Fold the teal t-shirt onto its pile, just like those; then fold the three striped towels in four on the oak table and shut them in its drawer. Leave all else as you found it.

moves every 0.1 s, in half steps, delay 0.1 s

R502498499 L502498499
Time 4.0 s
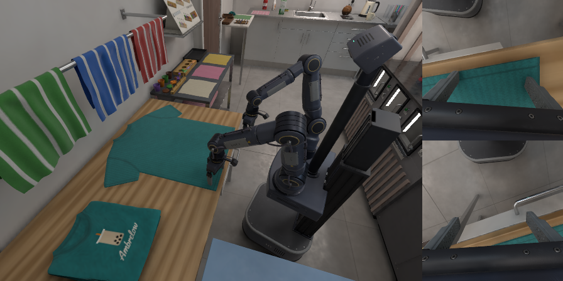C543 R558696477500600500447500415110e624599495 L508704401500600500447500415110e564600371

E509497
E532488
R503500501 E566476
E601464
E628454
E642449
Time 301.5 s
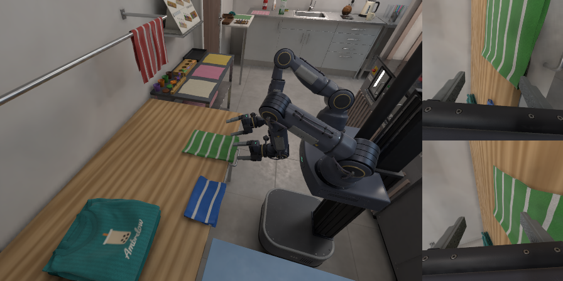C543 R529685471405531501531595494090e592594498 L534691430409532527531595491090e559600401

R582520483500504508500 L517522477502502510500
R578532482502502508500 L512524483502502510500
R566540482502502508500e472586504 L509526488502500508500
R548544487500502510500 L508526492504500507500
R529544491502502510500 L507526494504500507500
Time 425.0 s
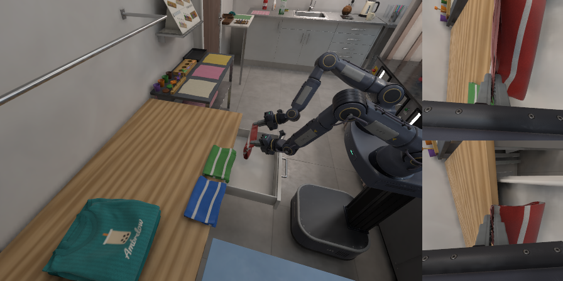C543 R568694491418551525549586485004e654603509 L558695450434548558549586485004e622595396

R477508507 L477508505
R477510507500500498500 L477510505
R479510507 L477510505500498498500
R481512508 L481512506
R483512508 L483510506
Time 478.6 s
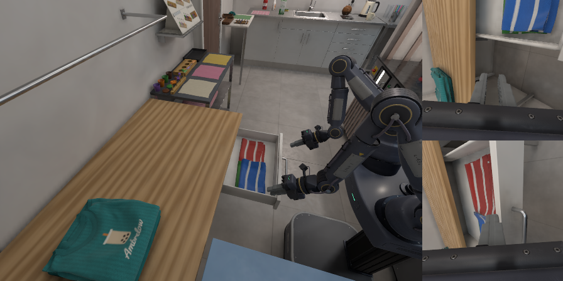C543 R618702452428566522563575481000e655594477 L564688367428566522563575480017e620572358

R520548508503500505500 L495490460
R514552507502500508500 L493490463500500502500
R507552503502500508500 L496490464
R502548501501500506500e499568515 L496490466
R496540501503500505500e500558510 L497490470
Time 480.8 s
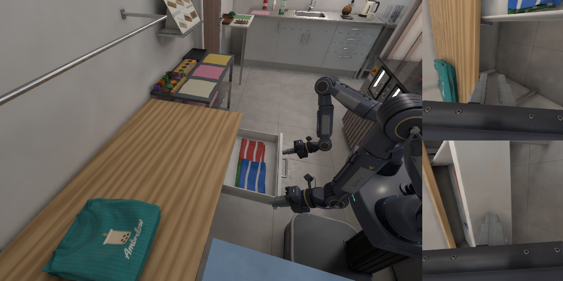C543 R612723458421557524554582483000e651622483 L562683352427564523561577481017e614568343

R454500513501500504500e491492496
R452500515e490494494
R450500516e488496491
R448498516500500502500
R446498517501500504500
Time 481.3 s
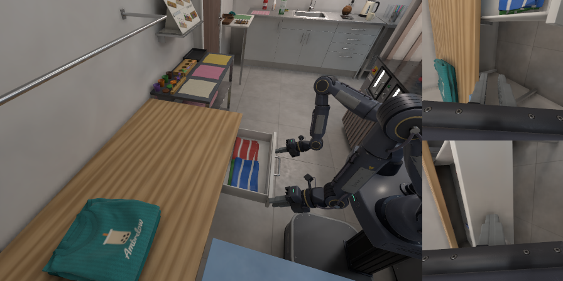C543 R600723461420555524553583484000e649621481 L562683352427564523561577481017e614568343

R445498519
R443498519
R445498519503502503500
R443498519e488506493
R443498521501500504500e490506494
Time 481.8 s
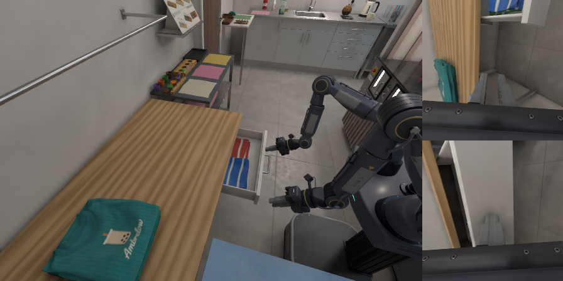C543 R587723465419554524551584484000e644619477 L562683352427564523561577481017e614568343

R443498521e488508491
R443498519501500504500
R445498519
R447498519501500504500
R447498519
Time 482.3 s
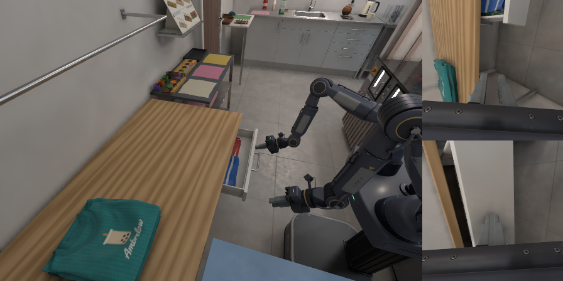C543 R571723470418551525549586485000e641621475 L562683352427564523561577481017e614568343

R447498519503500503500
R451498518e485516489
R455498517501502504500e493518496
R457498516
R460500515
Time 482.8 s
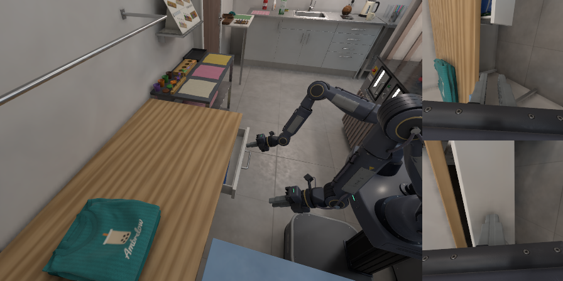C543 R557723474417549525547587486000e637624472 L562683352427564523561577481017e614568343

R462500513502500501500
R466498512
R469498509500500502500
R475498508
R479498507500500502500
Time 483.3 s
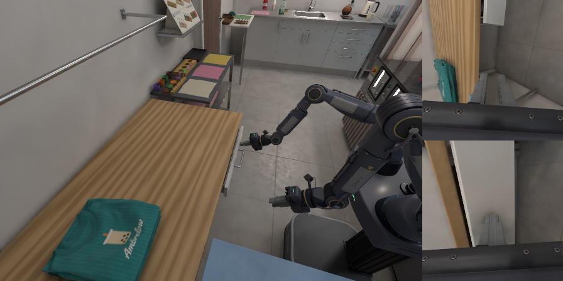C543 R548724477416548526546588486000e634627469 L562683352427564523561577481017e614568343

R485498506
R489498505
hold
R498498500
hold
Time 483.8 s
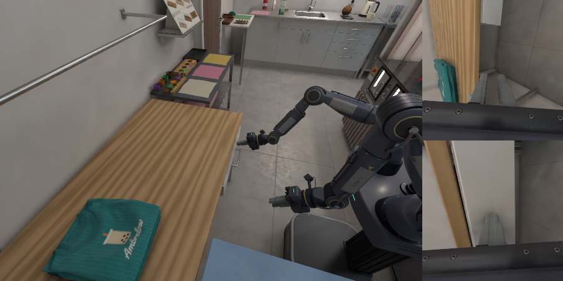C543 R544724478416547526545588486000e633628468 L562683352427564523561577481017e614568343

hold
R496498501
R492498502
R491498504
R491498504
R493498504
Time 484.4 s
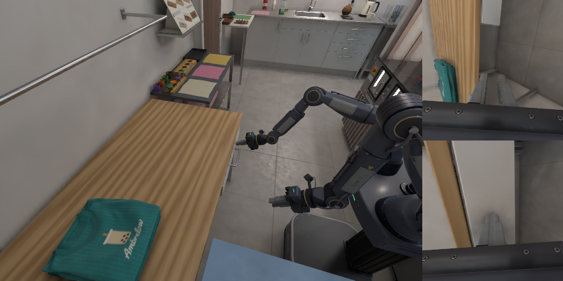C543 R543724479416547526545588486000e633629468 L562683352427564523561577481017e614568343

R492498502
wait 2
R495498503
hold
R497498503500500502540 L501500498500500500540
R512496497500502500540 L501498498500500500540
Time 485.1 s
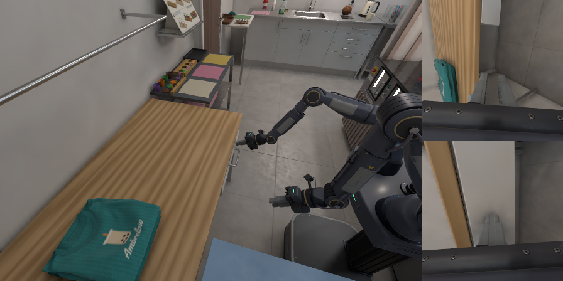C543 R542724479416547525545588486000e633629467 L562683352427564523561577481017e614568343

R529494491500502500540 L501498498500500500540
R546492485500500498540e515478513 L502498500500500500540e502500500
R556488483499500496540e521472518 L504498499500500500540e506502509
R556482483499500496540 L502498500500500500540e506502509
R557480481499500496540 L501500498500500500540e501502504
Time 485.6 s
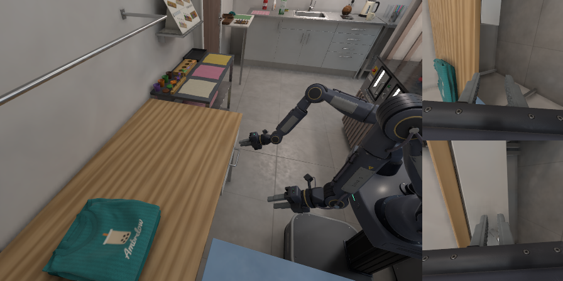C543 R550722477416548526546587486022e635625470 L562683352427564523562577481047e614568343

R559478482499500496540 L501500498500500500538e498502500
R559472482499500494540 Le498502500
R558466483499500494535
R554460483497500495500
R552456484497500495500
